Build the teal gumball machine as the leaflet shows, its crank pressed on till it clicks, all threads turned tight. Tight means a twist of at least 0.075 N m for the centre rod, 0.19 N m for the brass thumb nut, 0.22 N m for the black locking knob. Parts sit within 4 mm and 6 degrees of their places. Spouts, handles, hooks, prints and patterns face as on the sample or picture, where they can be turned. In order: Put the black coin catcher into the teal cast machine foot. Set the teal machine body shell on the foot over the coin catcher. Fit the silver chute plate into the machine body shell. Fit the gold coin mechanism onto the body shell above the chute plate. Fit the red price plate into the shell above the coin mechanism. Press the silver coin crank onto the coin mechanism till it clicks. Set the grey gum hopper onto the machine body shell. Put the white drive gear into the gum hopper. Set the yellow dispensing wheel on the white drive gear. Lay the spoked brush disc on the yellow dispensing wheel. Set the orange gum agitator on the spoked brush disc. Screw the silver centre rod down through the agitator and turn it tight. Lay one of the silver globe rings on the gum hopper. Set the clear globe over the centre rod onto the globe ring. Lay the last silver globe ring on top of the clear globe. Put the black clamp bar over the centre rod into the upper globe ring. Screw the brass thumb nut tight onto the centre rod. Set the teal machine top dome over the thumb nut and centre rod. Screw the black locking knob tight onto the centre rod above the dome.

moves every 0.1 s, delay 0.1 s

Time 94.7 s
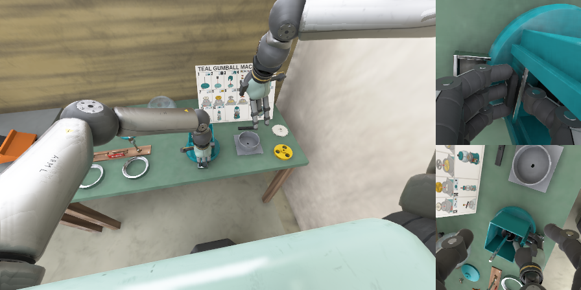C553 R530595369493594533540533415078t500451645i523602629m500547647r477602629e597511310 L481669360494596526484474595007t500517647i523494641m500492642r477498639e432561309

L500500499
hold
hold
hold
hold
hold
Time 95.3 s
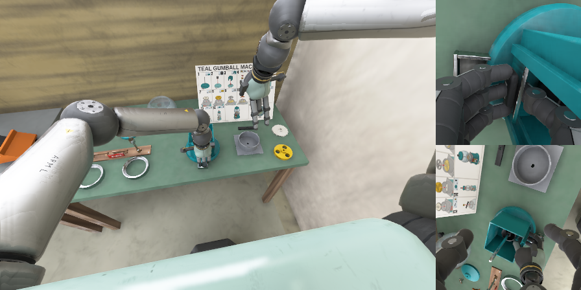C553 R530595369493594533540533415078t500451645i523602629m500547647r477602629e597511310 L481669360494596526485474595007t500517647i523495641m500492642r477498639e432561309

Lt500495499i500506497m500508496r500503498
Lt500499500i500501500m500501500r500501500
Lt500501500i500499500m500499500r500499500
hold
L499501500t500500499i500499500m500499500r500498500
Lt500500499i500499500m500499500
Lt500503499i500496500m500496500r500495501
Lt500508498i500487503m500488502r500485504
Lt500506498i500484504m500485503r500479506
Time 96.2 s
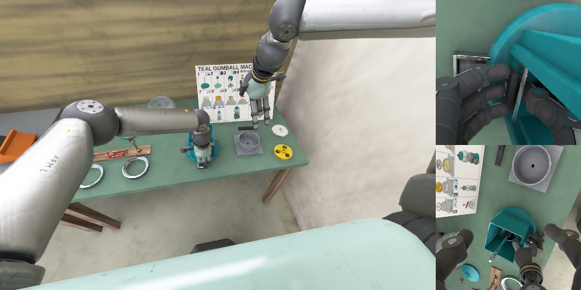C553 R530595369493594533540533415078t500451645i523602629m500547647r477602629e597511310 L481669360494596526484474595017t500521646i523489642m500487643r477493640e432561309

Lt500503499i500488504m500489503r500481506
Li500494503m500495503r500491504
Li500499502m500500502r500499502
Lt500499500m500502501
hold
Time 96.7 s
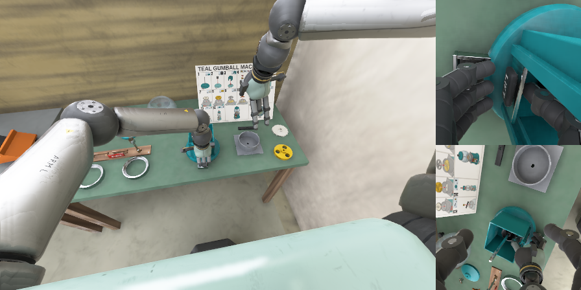C553 R530595369493594533540533415078t500451645i523602629m500547647r477602629e597511310 L481669360494596526485474595029t500524645i523478647m500477647r477477647e432561309

L500499499
L500496499
L500492499
L500486499
L499477499
L499466499
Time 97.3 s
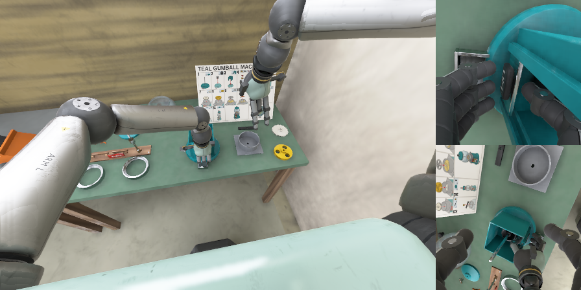C553 R530595369493594533540533415078t500451645i523602629m500547647r477602629e597511310 L481664360494596526484473595028t500524645i523478647m500478647r477478647e430557309

L500456498
L500452498
L500453493
L500463481e491472497
L501474474e495474497
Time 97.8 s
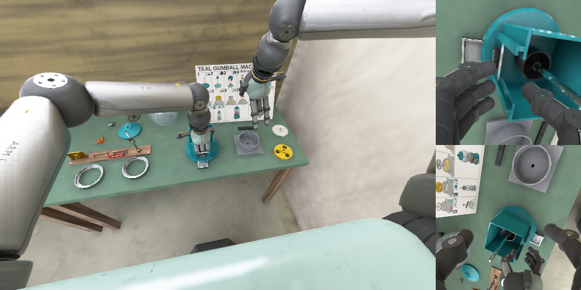C553 R530595369493594533540533415078t500451645i523602629m500547647r477602629e597511310 L482639358494596526484473595028t500524645i523478647m500478647r477478647e425542308

L501484475e497478497
L500493482
L500498491
hold
hold
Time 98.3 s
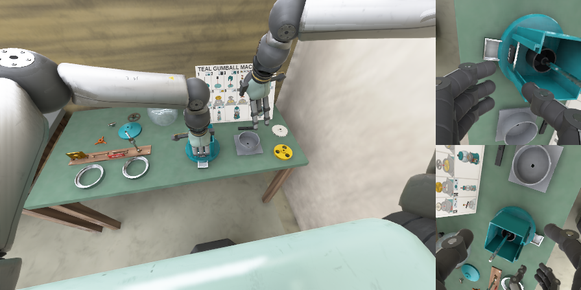C553 R530596369493594533540533415078t500451645i523602629m500547647r477602629e597511310 L482633349494596526484473595028t500524645i523478647m500478647r477478647e423536307

hold
B502501503
B508507513
B518515529
B527524545
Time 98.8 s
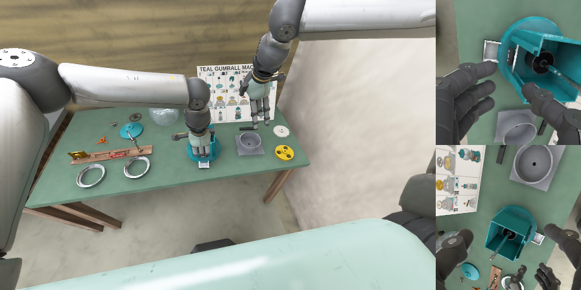C552 R529595369492594533540534415078t500451645i523602629m500547647r477602629e592511314 L482633349494596526485473595028t500524645i523478647m500478647r477478647e419536308

B534531557
B538534563
B538534565
B535532560
B530527551
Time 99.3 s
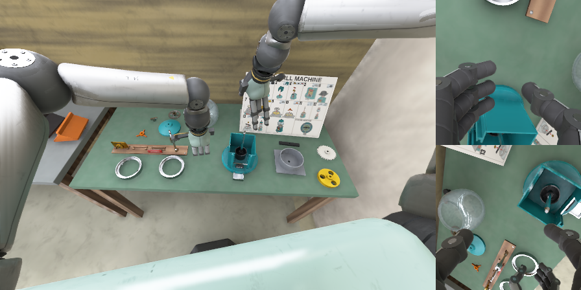C553 R530596369493594533540533415078t500451645i523602629m500547647r477602629e593511313 L482634349494596526484474595028t500524645i523478647m500478647r477478647e420536307

B521519536
B511510520
hold
hold
hold
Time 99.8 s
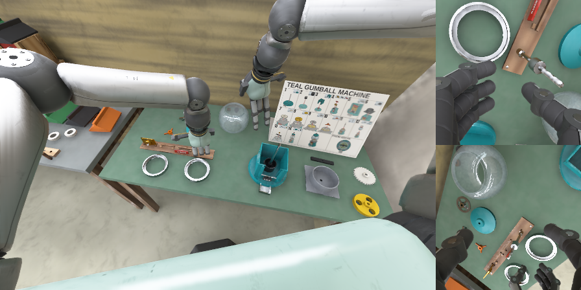C553 R530595368493594533540533415078t500451645i523602629m500547647r477602629e597511310 L482633349494596526485474595028t500524645i523478647m500478647r477478647e424536307

hold
hold
hold
hold
hold
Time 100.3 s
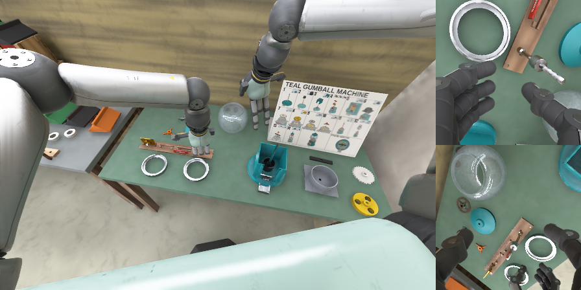C553 R530596369493594533540533415078t500451645i523602629m500547647r477602629e597511310 L482633349494596526484474595028t500524645i523478647m500478647r477478647e424536307

hold
hold
L492503502500501500500t500501500i500499500m500499500r500499500
L484505506500502500500
L474507510499503500500
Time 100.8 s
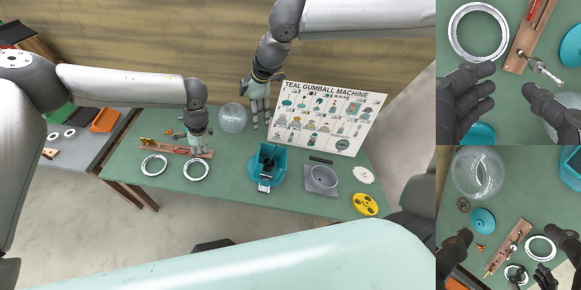C553 R530596369493594533540533415078t500451645i523602629m500547647r477602629e596511310 L479634351494596526486474595029t500524645i523477647m500478647r477477647e421536307

L465510513499504499500
L460512516499504499500
L458512517499505500500
L456512518499505500500
L456512518499505499500
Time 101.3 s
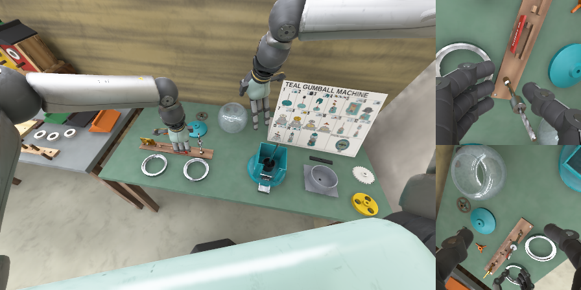C553 R530596369493594533540533415078t500451645i523602629m500547647r477602629e597511310 L457641360497597524494476597030t500525645i523477647m500477647r477477647e406540302

L457512517499505499500e481502491
L456512518500505500500e484503492
L456512519500505500500e486506493
L456513518499505500500
L456513518499505500500
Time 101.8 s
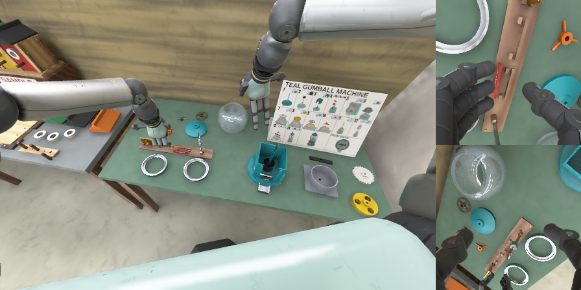C553 R530596369493594533540533415078t500451645i523602629m500547647r477602629e597511310 L433647370500598522503478598030t500525645i523477647m500477647r477477647e398543298

L456512518499505500500
L456512518499505500500
L458512517500505500500
L460511517500504500500
L465509515500504500500
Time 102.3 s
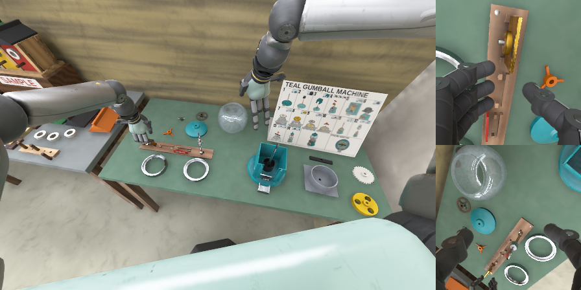C553 R530596369493594533540533415078t500451645i523602629m500547647r477602629e597511310 L409654380502598519512480597030t500525645i523477647m500477647r477477647e399549299

L474507511500503500500e510518505
L482506506500502500500e508516504
L492503502e505505503
Le503500502
hold
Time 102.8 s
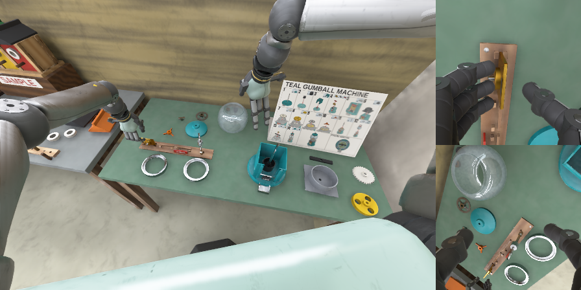C553 R530596369493594533540533415078t500451645i523602629m500547647r477602629e597511310 L400656384503598519516481597030t500525645i523477647m500477647r477477647e402554300

hold
hold
hold
L507504497500501500500
L514509495
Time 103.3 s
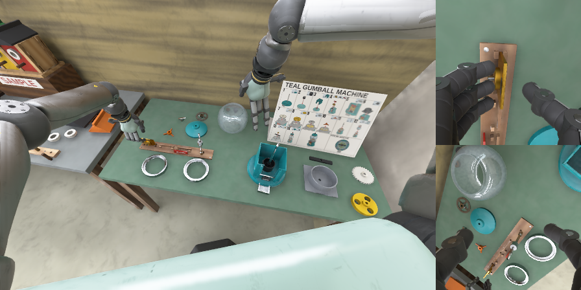C553 R530596369493594533540533415078t500451645i523602629m500547647r477602629e597511310 L402657383503598519516481597030t500525645i523477647m500477647r477477647e402555300

L512516495
L506521497
L502521498
L500517499
L500509499500501500500
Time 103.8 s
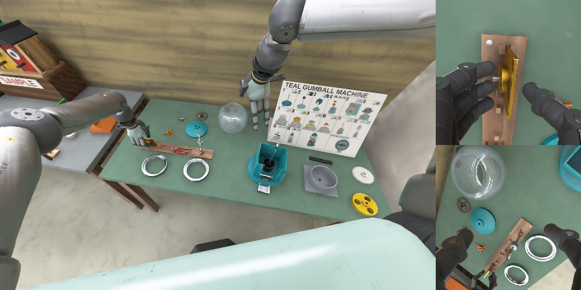C553 R530596369493594533540533415078t500451645i523602629m500547647r477602629e597511310 L405667382503598519517481597030t500525645i523477647m500477647r477477647e405561301

hold
L500500499500500500500
hold
Lt500491500i500508500m500492500r500508500
Lt500487500i500514495r500514495
Lt500487500i500514495m500492500r500514495
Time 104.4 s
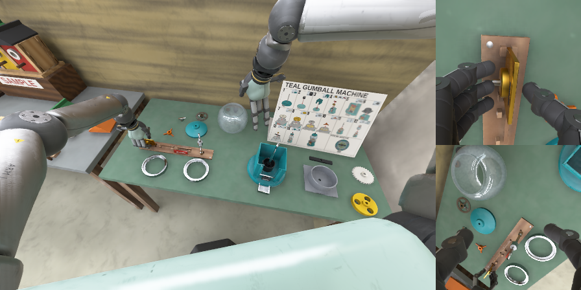C553 R530596369493594533540533415078t500451645i523602629m500547647r477602629e597511310 L405668382503598518517481597030t500522645i523480647m500474647r477480647e406562301

Lt500490500i500514495m500496500r500514495
Li500513495m500499500r500512495
Li500512495r500511495
Lt500494498i500512493r500512493
Lt500490497i500512493r500512493
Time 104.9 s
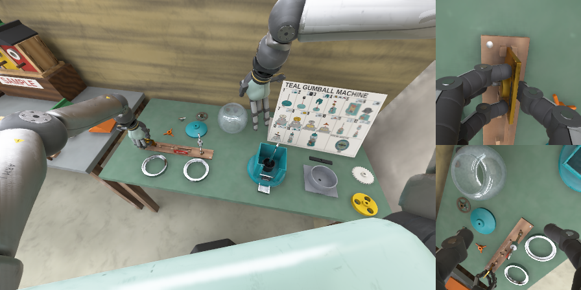C553 R530596369493594533540533415078t500451645i523602629m500547647r477602629e597511310 L405668382503598519517481597027t500514647i523496641m500469647r477496641e406562301

Lt500486495i500512493r500512493
L500500499t500482493i500512493r500512493
Lt500479490
Lt500476487
hold
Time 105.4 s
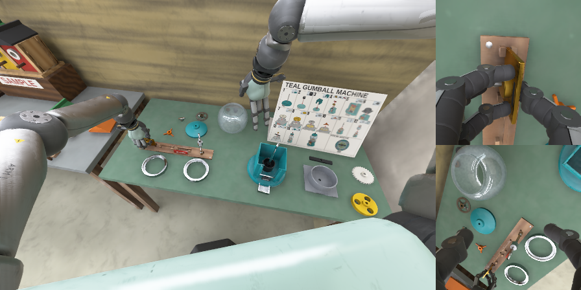C553 R530596369493594533540533415078t500451645i523602629m500547647r477602629e597511310 L405668382503598519517481597027t500514646i523498640m500469647r477498639e406562301

hold
Lt500495498r500510495
L500495499t500492497r500511494
L500486499t500489496
L501477498t500483493i500510494
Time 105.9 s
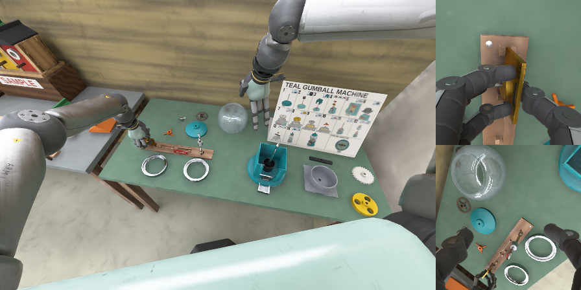C553 R530596369493594533540533415078t500451645i523602629m500547647r477602629e597511310 L405665382503598519517481597029t500516647i523499639m500469647r477499639e405559301

L502472497t500478491r500510494
L510470495501499500500t500477489
L524471491503498500500
L536471487505497500500
L541471484506496499500
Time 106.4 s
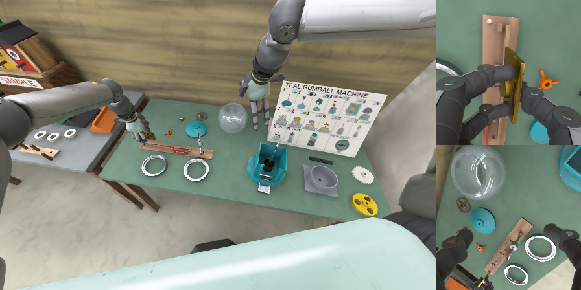C553 R530596369493594533540533415078t500451645i523602629m500547647r477602629e597511310 L415649379503597523514477596028t500514646i523498640m500469647r477498639e395547297

L541472483506496499500
L542473484506496499500
L543474484505496499500
L542473484505497499500e505483501
L542473484505497500500e508484503
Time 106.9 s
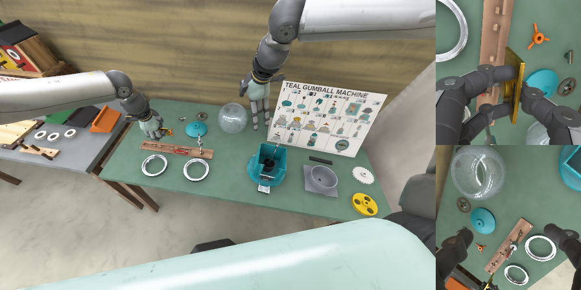C553 R530596369493594533540533415078t500451645i523602629m500547647r477602629e597511310 L438633371502594534507466594028t500514646i523498640m500469647r477498639e392538294

L542474484505496500500e511487505
L540475485505496499500e514488507
L538476486505497499500e516487507
L531480489504498500500
L522487491503498500500
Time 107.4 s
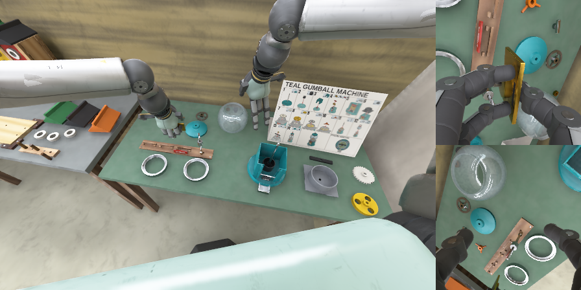C553 R530595369493594533540533415078t500451645i523602629m500547647r477602629e597511310 L459619364500590543501457590028t500514646i523498640m500469647r477498639e399530297

L512492494
L504497497
L501500499500500500500
L500501499
hold
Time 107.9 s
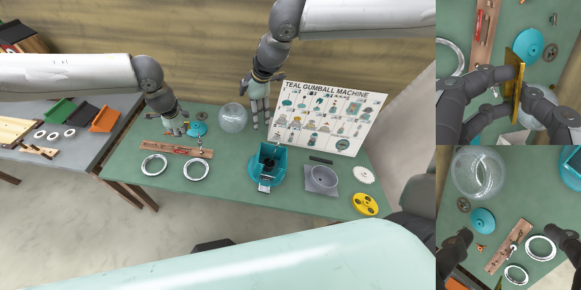C553 R530595369493594533540533415078t500451645i523602629m500547647r477602629e597511310 L462617363500589545500455589028t500514646i523498640m500469647r477498639e401529298

B497498496
B490492484
B480484467
B470477452
B463473442
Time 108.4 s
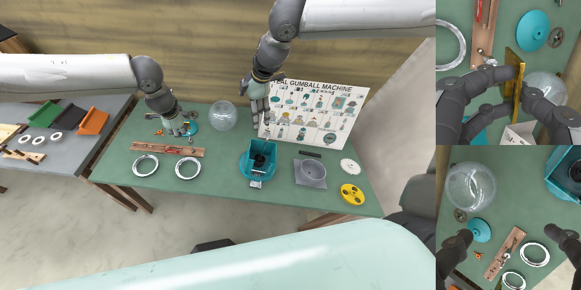C553 R530595368493594533540533414078t500451645i523602629m500547647r477602629e598510309 L462617362500590544500456590028t500514646i523498640m500469647r477498639e402529297

B459471436
B459471436
B464473442
B470477450
B479484465
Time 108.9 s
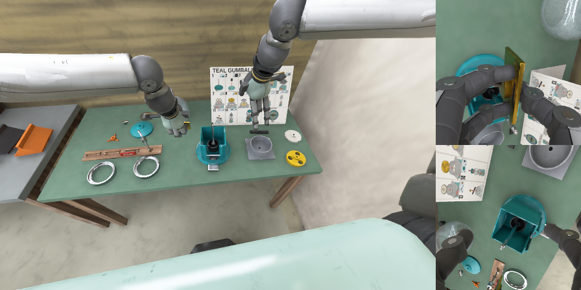C553 R529595369492594533540533415078t500451645i523602629m500547647r477602629e596511311 L462617363499589545500455589028t500514646i523498640m500469647r477498639e400529298

B489492482
hold
hold
hold
hold
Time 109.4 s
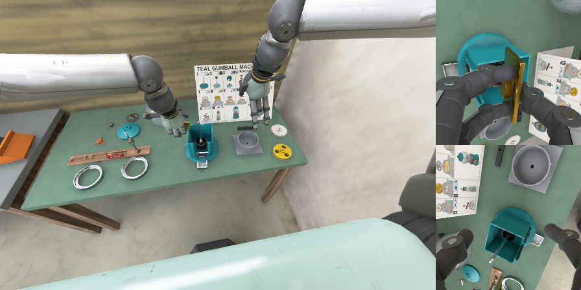C553 R530596369493594533540533415078t500451645i523602629m500547647r477602629e597511310 L462618363500590544499456590028t500514646i523498640m500469647r477498639e402529297

hold
hold
hold
L500501499
L506505497501500500500
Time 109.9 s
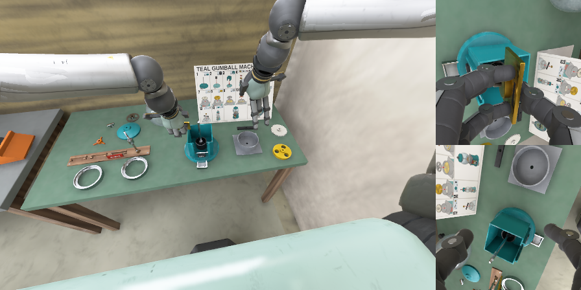C553 R530595369493594533540533415078t500451645i523602629m500547647r477602629e597511310 L462617363500590545500455590028t500514646i523498640m500469647r477498639e401529298

L512510494502499500500
L519517492503498500500
L525521490504497500500
L527522489505497500500
L526521490505498500500
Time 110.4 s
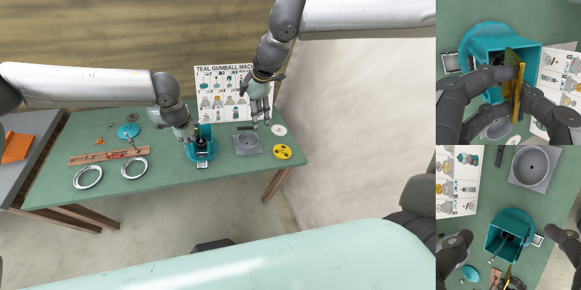C553 R530595369493594533540533415078t500451645i523602629m500547647r477602629e597511310 L473626359498587550496450587028t500514646i523498640m500469647r477498639e410535303

L520517492503498500500
L513512494502498500500
L506506496
L501501499501500500500
hold
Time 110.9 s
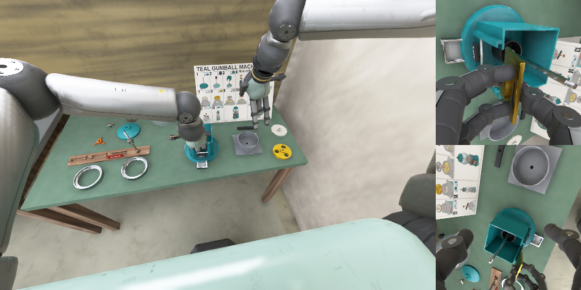C553 R530595369493594533540533415078t500451645i523602629m500547647r477602629e597511310 L479632357497585553494447584028t500514646i523498640m500469647r477498639e417539306

hold
L500505500500501501500
L501510501501502502500
L502512501502502502500
L502511501502502502500
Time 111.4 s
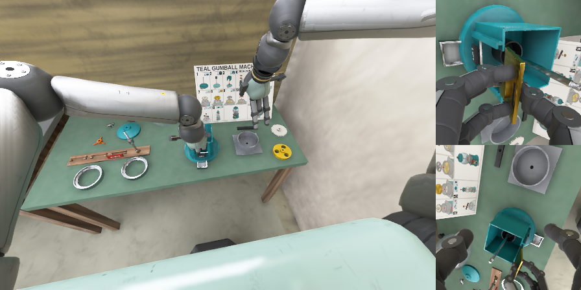C553 R530595369493594533540533415078t500451645i523602629m500547647r477602629e597511310 L480635358496584554497445584028t500514646i523498640m500469647r477498639e418541306

L500507500
L500504499
L500503498
L500503497
L500502498499500500500
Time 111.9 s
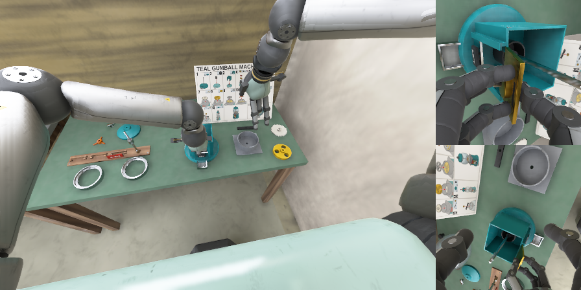C553 R530595369493594533540533415078t500451645i523602629m500547647r477602629e597511310 L480638357495583555499445583027t500514646i523498640m500469647r477498639e419543307

L501501499498500500500
L502501500498500499500
L502500500498500498500
L500500500497500497500
L500501500497499496500
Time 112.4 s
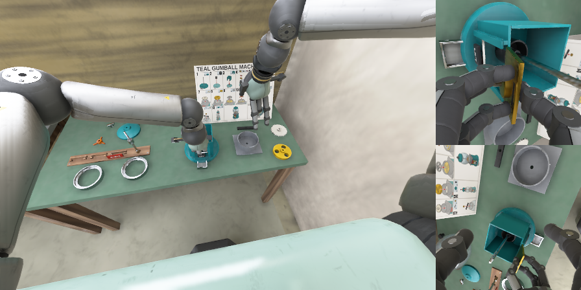C553 R530595369493594533540533415078t500451645i523602629m500547647r477602629e597511310 L480638358497586551497448586027t500514646i523498640m500469647r477498640e418543307

L500501499496498496500
L499500499494497497500
L499501501491498498500e501497500
L498501504488500498500
L498501506486501499500
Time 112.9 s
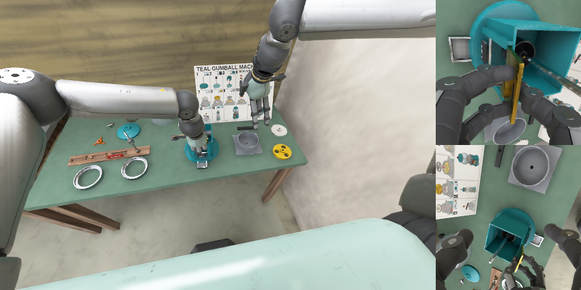C553 R530596369493594533540533415078t500451645i523602629m500547647r477602629e597511310 L480639359500592539492461592027t500514646i523498639m500469647r477498640e417543306

L498502506487501499500
L499501503492500499500
L499500501
hold
hold
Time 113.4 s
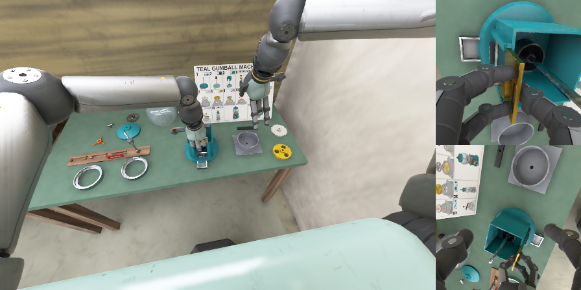C553 R530596369493594533540533415078t500451645i523602629m500547647r477602629e597511310 L479639361502596526492474596027t500514646i523498640m500469647r477498640e420543307

L500507499
L500515499
L500519499
L500519499
L500519499
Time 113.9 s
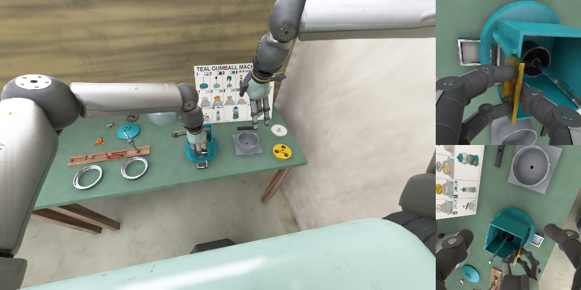C553 R530596369493594533540533415078t500451645i523602629m500547647r477602629e597511310 L480647361501596526492474596027t500514646i523498640m500469647r477498640e421548307

L500519499
L500517499
L499515499
L499509499
hold
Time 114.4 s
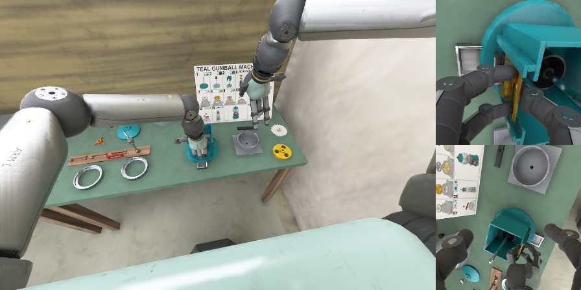C553 R530596369493594533540533415078t500451645i523602629m500547647r477602629e597511310 L479655360501596526492474596027t500514646i523498640m500469647r477498640e422553308

hold
L500500499
L500502499
L500504499
L500504499
L500504499
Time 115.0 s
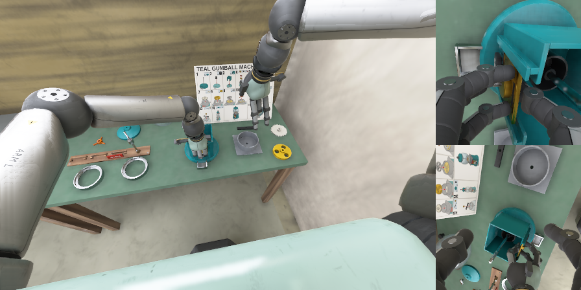C553 R530596369493594533540533415078t500451645i523602629m500547647r477602629e597511310 L480656361501596527492474596027t500514646i523498640m500469647r477498640e422553308

L500504499
L500500499t500494499
Lt500491497
Lt500487496
Lt500482493
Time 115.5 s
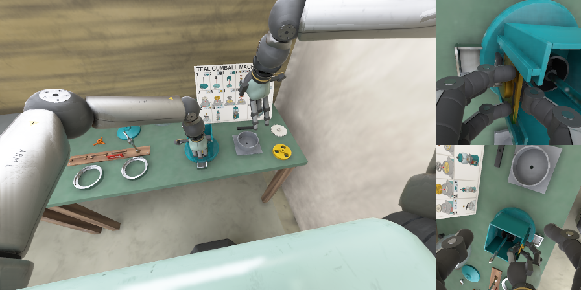C553 R530596369493594533540533415078t500451645i523602629m500547647r477602629e597511310 L480656360501596527492474596029t500515647i523499639m500469647r477499639e422554308

Lt500478490
Lt500476488
Lt500480490i500508495r500509495
Lt500492497i500504498r500504498
Lt500501500i500501500r500501500
L499498499t500502500i500501500m500499500r500500499
L499495499i500499500m500498500r500499500
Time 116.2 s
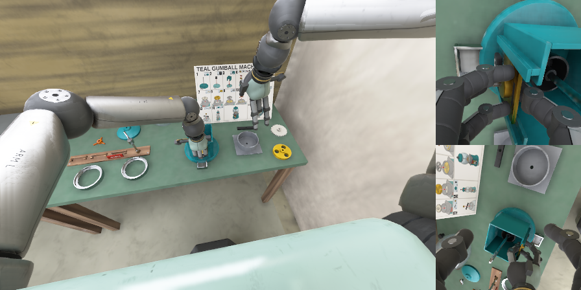C553 R530596369493594533540533415078t500451645i523602629m500547647r477602629e597511310 L480656361501596527492474596029t500515647i523497640m500469647r477497640e422553308

L500488500t500501500
L500481499t500502500i500498500m500496500r500498500
L499471498t500507499i500490502m500494500r500490503
L499463496t500509499i500484505m500494500r500484505
L501465485t500508498i500485505m500496500r500485505
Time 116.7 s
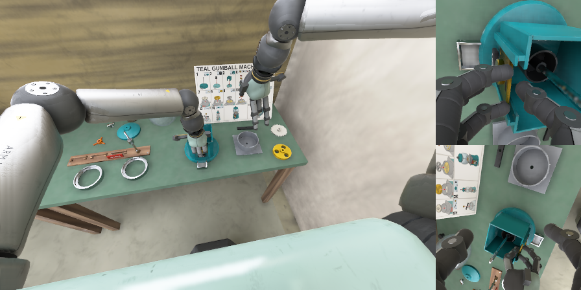C553 R530596369493594533540533415078t500451645i523602629m500547647r477602629e597511310 L479645360502596527492473596038t500519647i523492641m500464647r477492641e419546307

L502472474t500504499i500490504m500499500r500489504
L501482473i500495502m500501500
L501490480i500497502m500502500
L500496489i500498501m500503500r500498501
Lm500504500
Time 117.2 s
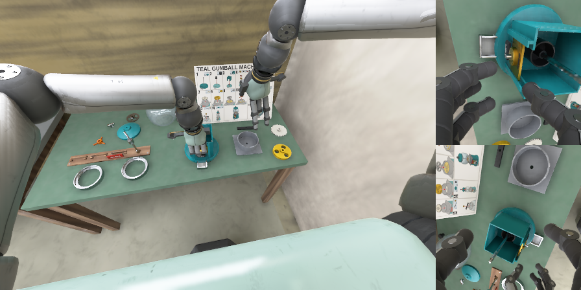C553 R530596369493594533540533415078t500451645i523602629m500547647r477602629e597511310 L480633350502596527492473596044t500525645i523478647m500463647r477478646e415540306

Li500499500
Lm500503500
R501500499 Lt500497500i500502500m500501500r500501500
R508500500500500499500 L492501500t500496500i500504500m500504500r500504500
R517500501 L483501502499500500500m500507500
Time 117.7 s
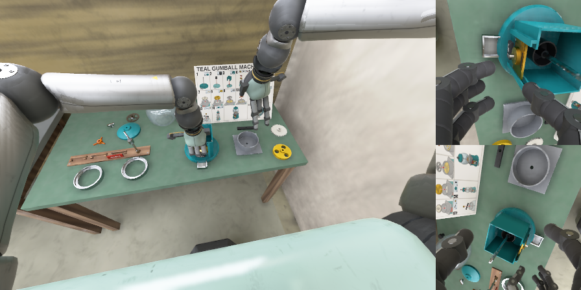C553 R531596369493594533540533415078t500451645i523602629m500547647r477602629e597511310 L479633350501596527492474596039t500523645i523479647m500467647r477478647e414540305

R527499503501500498500 L471500505498499500500m500510500e479497492
R535499504501500497500 L461500507498499500500m500512500r500501500e474495489
R531499503501500497500 L453500508498498500500t500496498i500502499m500501499r500502499
R522500501501500498500 L450500509497498500500t500499500i500500499m500506500r500499500
R512500501 L449500510497498500500i500499500r500499500
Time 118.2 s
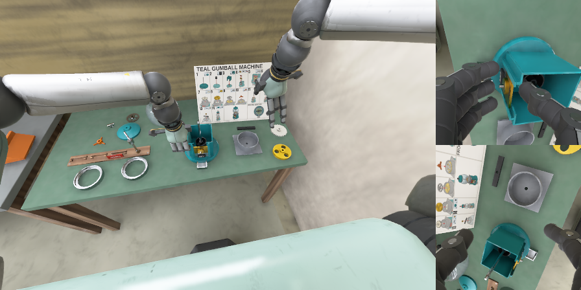C553 R546595371496594534542532415078t500451645i523602629m500547647r477602629e606513305 L457633354501597522489478597026t500520645i523482646m500476646r477482646e400539299

R503500500500500499500 L450501509497499500500i500499500r500499500
R500500499 L453501508497499500500t500501500
L457500508498498501500
L468500506499499501500
L479500503499499500500
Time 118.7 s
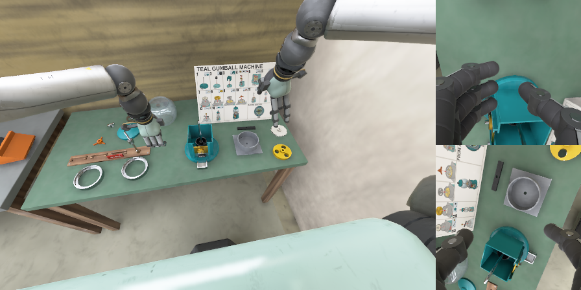C553 R547595371497594534542532415078t500451645i523602629m500547647r477602629e607513305 L433633359500598518487482598022t500521645i523481646m500481647r477481646e390539292

L488500501
hold
hold
hold
hold
